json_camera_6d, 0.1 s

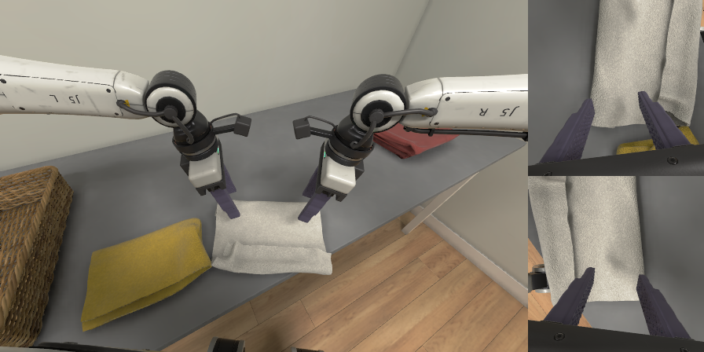R 101 67 449, -20 64 74, 27 -69 67, 61. L -77 59 457, 20 65 74, 22 70 -67, 64. Base. Head 6 46. Camera 1235, 0 -70 -72
{"right": {"position": [0.101, 0.067, 0.449], "rotation": [-0.941, -0.336, 0.037, 0.273, -0.693, 0.667], "gripper": 0.061}, "left": {"position": [-0.077, 0.059, 0.457], "rotation": [0.956, -0.294, 0.003, 0.218, 0.705, -0.675], "gripper": 0.064}, "base": [0.000, 0.000, 0.000], "head": [0.099, 0.799]}

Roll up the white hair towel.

{"right": {"position": [0.097, 0.063, 0.455], "rotation": [-0.966, -0.252, -0.050, 0.163, -0.752, 0.639], "gripper": 0.061}, "left": {"position": [-0.077, 0.056, 0.463], "rotation": [0.973, -0.213, -0.090, 0.107, 0.759, -0.643], "gripper": 0.065}, "base": [0.000, 0.000, 0.000], "head": [0.098, 0.799]}
